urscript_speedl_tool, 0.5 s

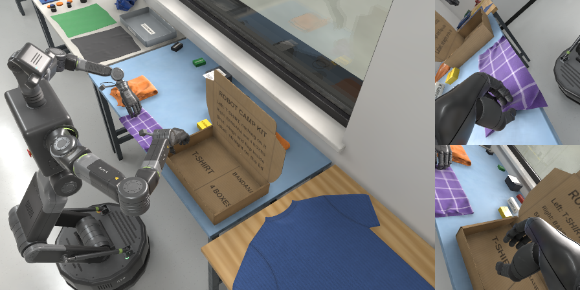R -173 1194 1090, 3 99 10, 30 -10 95, 39, tips 15 20 124, 21 74 126, 4 74 126, -13 75 122, -28 76 109. L -460 1371 1491, 3 100 -4, -61 5 79, 13, tips 16 -36 123, 21 -63 125, 4 -65 125, -12 -62 122, -27 -63 109. Base. Camera 1385, 0 74 68, 100 -1 0

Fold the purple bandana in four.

speedl(in_tool([0.000, 0.000, 0.000, 0.00, 0.00, 0.00]), a=5) # right
rq_move(151) # right
set_thumb([0.000, 0.000, 0.000]) # right
set_index([0.000, 0.000, 0.000]) # right
set_middle([0.000, 0.000, 0.000]) # right
set_ring([0.000, 0.000, 0.000]) # right
set_little([0.000, 0.000, 0.000]) # right
speedl(in_tool([0.000, 0.000, 0.000, 0.00, 0.00, 0.00]), a=5) # left
rq_move(255) # left
set_thumb([0.004, -0.046, -0.020]) # left
set_index([-0.002, 0.028, -0.008]) # left
set_middle([0.000, 0.016, -0.005]) # left
set_ring([0.000, 0.003, 0.000]) # left
set_little([-0.002, 0.003, 0.000]) # left
set_base([0.000, 0.000, 0.000])
